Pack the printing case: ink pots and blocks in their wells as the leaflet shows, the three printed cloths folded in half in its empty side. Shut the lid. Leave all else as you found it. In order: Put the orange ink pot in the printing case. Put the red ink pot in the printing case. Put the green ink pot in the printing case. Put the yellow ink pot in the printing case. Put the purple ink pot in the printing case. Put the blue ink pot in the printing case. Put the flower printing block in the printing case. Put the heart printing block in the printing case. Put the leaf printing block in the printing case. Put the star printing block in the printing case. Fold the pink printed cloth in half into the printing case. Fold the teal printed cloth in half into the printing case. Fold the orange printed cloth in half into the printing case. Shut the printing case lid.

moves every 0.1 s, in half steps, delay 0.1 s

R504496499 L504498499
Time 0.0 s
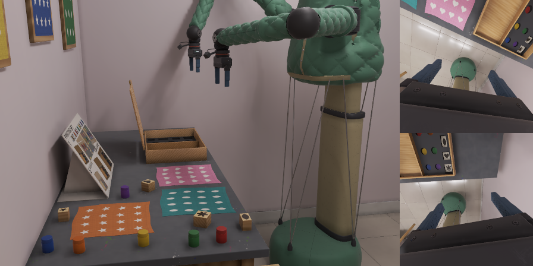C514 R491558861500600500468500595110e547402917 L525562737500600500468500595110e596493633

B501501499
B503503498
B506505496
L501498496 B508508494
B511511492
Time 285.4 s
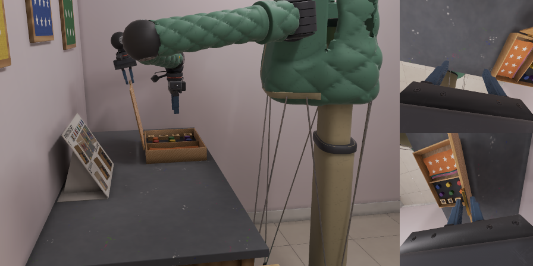C514 R409564776518598503403519484019e512506834 L473581674500600501484499599079e462504550

hold
R502496498500500500497
hold
R502496498500500500497
hold
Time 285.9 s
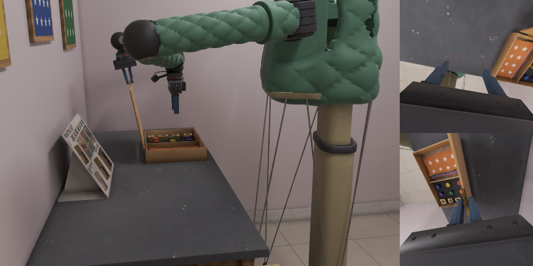C514 R409564776518598503403519484013e512506834 L473581674500600501484499599079e462504550

R503496496500500502497
hold
R503496496500500500500
hold
hold
R508494497500500502500
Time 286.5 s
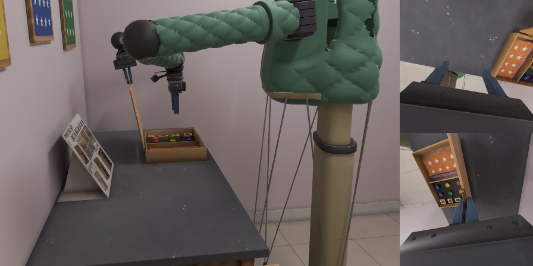C514 R409564776518598503403518485006e512507834 L473581674500600501484499599079e462504550

R514494498499500504500
R522492501499500506500
R528492500499498508500
R534490501499498510500
R540490502498500512500
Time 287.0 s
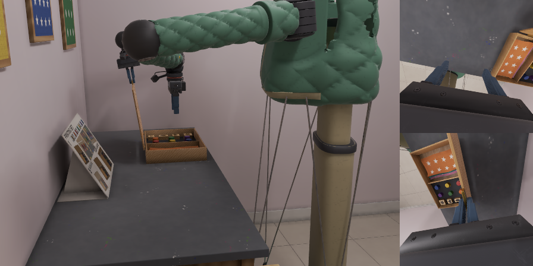C514 R413564776513599502402513484006e517506838 L473581674500600501484499599079e462504550

R546492505498500516500
R552492505497498518500
R554494506497500518500e552496530
R552496504497500518500 L502498498
R554498504497498518500
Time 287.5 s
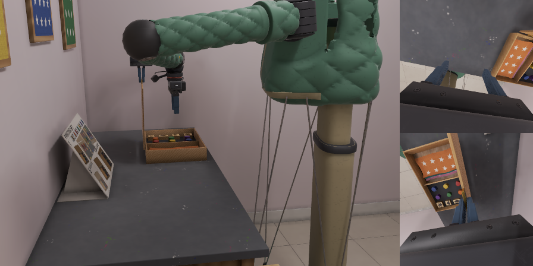C514 R425563778497600500401497485006e534506848 L473581674500600501484499599079e462504549

R554500504497498518500
R554502506497500518500
R552504505497500518500
R552504505497498518500
R552506505497500518500
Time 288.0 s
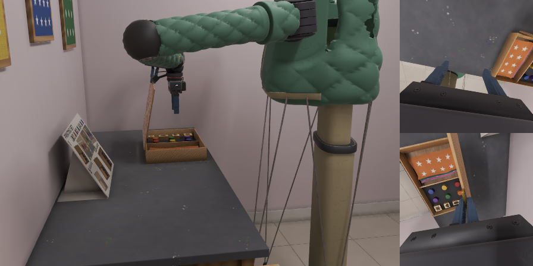C514 R439565780479598497404478485006e554504856 L473581674500600501484499599079e462504549

R552508505497500518500
R552510505497498520500
R552512505497500520500
R550514505497500518500
R548516505499500518500
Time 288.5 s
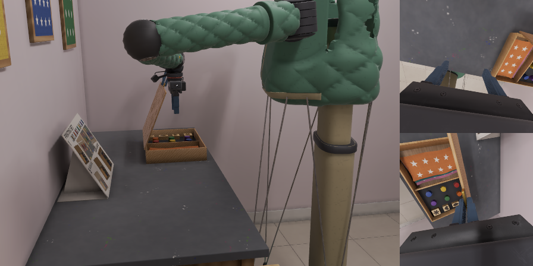C514 R453569782461592494409460486006e574502861 L473581674500600501484499599079e462504549

R550518505499500518500
R548520505497498520500
R546522505497498520500
R546524505497500518500
R546526505497500518500
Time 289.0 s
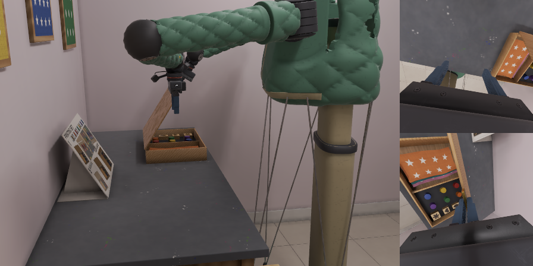C514 R465575784445583492418444487006e592497863 L473581674500600501484499599079e462504549

R544526504499500520500
R542528506499500520500
R542532506497500520500
R540532506497500520500
R538534505499500520500
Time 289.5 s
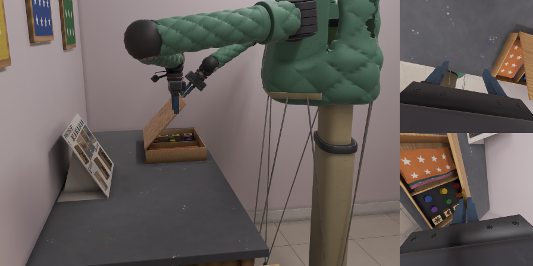C514 R476584786431571490430430489006e604492863 L473581674500600501484499599079e462504549

R536536505499500520500
R536536505497500518500
R534538505497500520500
R532540505499500520500
R530540504499500520500
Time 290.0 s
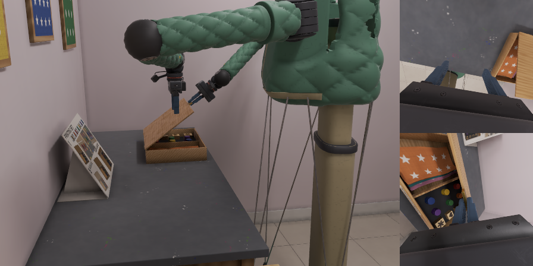C514 R485595787419557488443418491006e608491863 L473581674500600501484499599079e462504550

R528540504499500520500
R528544504499500520500
R524544503499500520500
R522542503497500520500
R520544503497500520500
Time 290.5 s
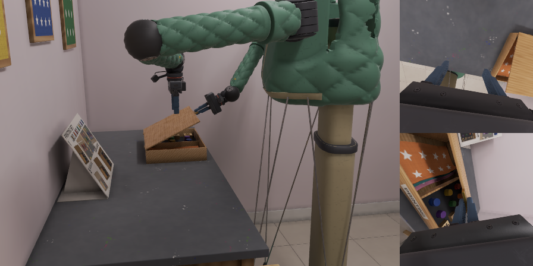C514 R492607788410541486459409493006e603497863 L473581674500600501484499599079e462504550

R518544503499502520500
R518546503499502520500e452552495
R514546502499500520500
R510542501499500520500
R508540501500500516500
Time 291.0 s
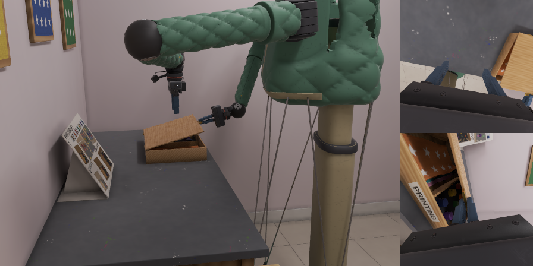C514 R497620789404524485477403496006e594508862 L473582674500600501484499599079e462504550

R506532501500500514500
R504528501498502514500
R504524499498502512500
R502518498501500508500
R500512498501500506500
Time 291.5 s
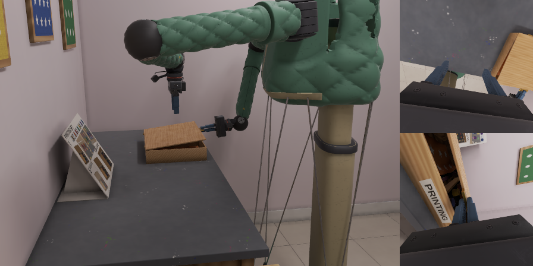C514 R499630789402511485489401498006e586520860 L473582674500600501484499599079e462504550

R500506498501500506500
hold
hold
hold
R498498500
R500502500500502502500
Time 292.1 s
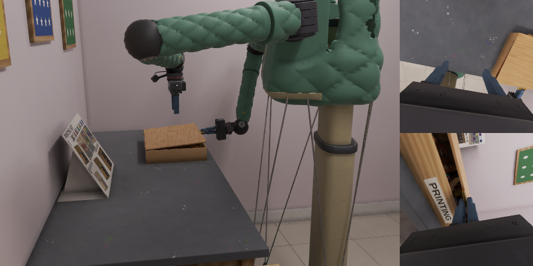C514 R499632789401507485493400498006e584523859 L473581674500600501484499599079e462504549

R500504500499502504500
R498504498501500504500
R498504498501500504500
R498504498
R498504500499500504500
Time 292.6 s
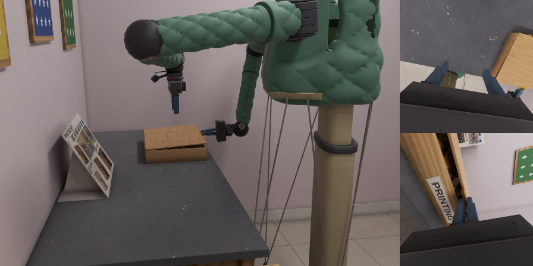C514 R500634789401505485495400499006e583525858 L473581674500600501484499599079e462504550

R498502500501500504500
R498502500501500504500
R498502500
R498502500499502504500
R498502500
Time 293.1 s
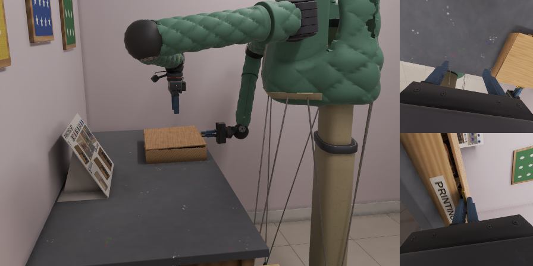C514 R500636789401503485497400499006e582528857 L473581674500600501484499599079e462504550

R498502498501500504500
R498500498
R498500498
R498500500
R498500500501500504500
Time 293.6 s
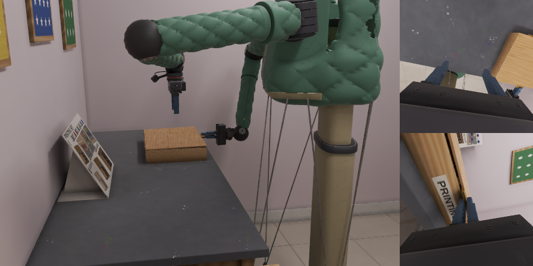C514 R500638789401501485500400500006e581530857 L473582674500600501484500599079e462504550

R498500500
R498500500
R498500500500502502500
R500496498500500502500
hold
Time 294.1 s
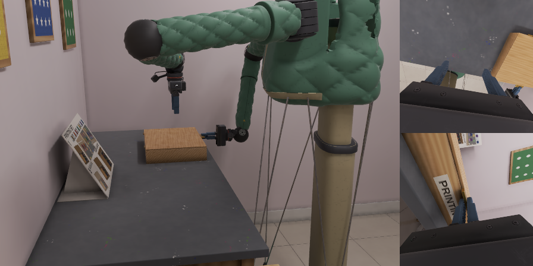C514 R500639789401498485502400500006e580531856 L473581674500600501484499599079e462504550

hold
hold
hold
hold
R498496498502502502516
hold
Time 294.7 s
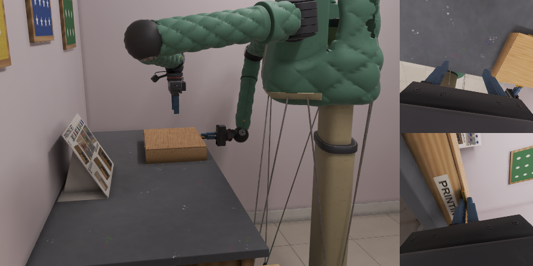C514 R500639789401498485502400500006e580531856 L473581674500600501484499599079e462504550

hold
hold
R504496499
R512496500
R520498501500500500503
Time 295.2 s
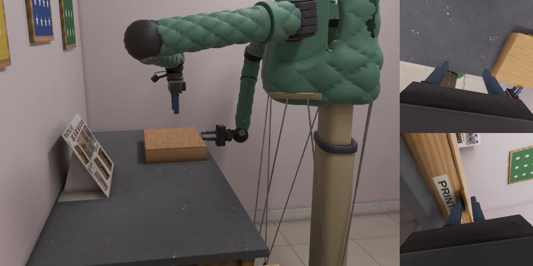C514 R500639789401498486502400500022e580531856 L473582674500600501484499599079e462504550

R528498502
R536496503500500500504
R544494504
R548490505500500500512
R548484507
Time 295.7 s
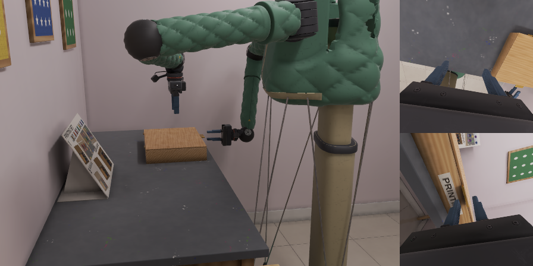C514 R509638791401498486502400500039e583530857 L473581674500600501484499599079e462504550

R546480507500500500516
R544476506
R542474506500498502512
R537476507
R530478504500500500507
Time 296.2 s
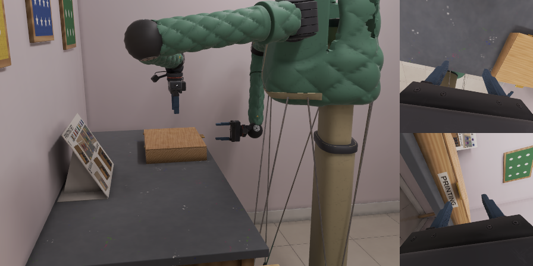C514 R521633793401498485502400500069e590524859 L473581674500600501484499599079e462504549

R524480503
R522484503502500500504
R516488500
R510492499
hold
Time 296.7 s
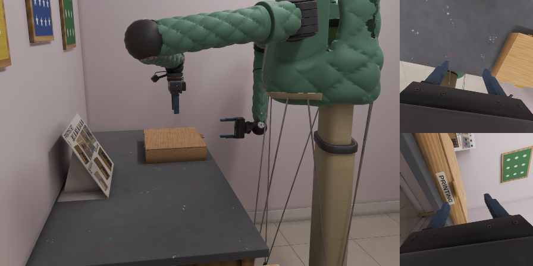C514 R526629794401498485502400499080e594520860 L473581674500600501484499599079e462504549

hold
hold
hold
hold
hold
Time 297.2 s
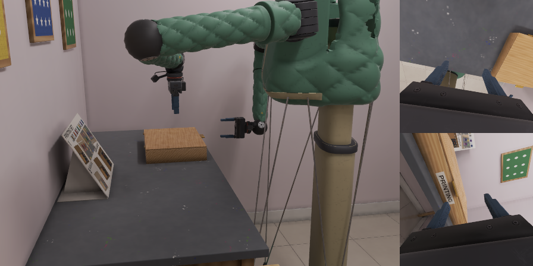C514 R526629794401498485502400499080e594519860 L473582674500600501484499599079e462504549

hold
hold
hold
hold
hold
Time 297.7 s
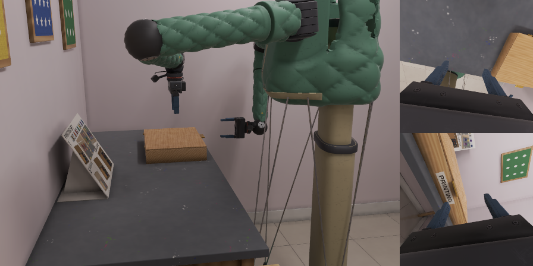C514 R526629794401498485502400499080e594519860 L473581674500600501484499599079e462504549

done
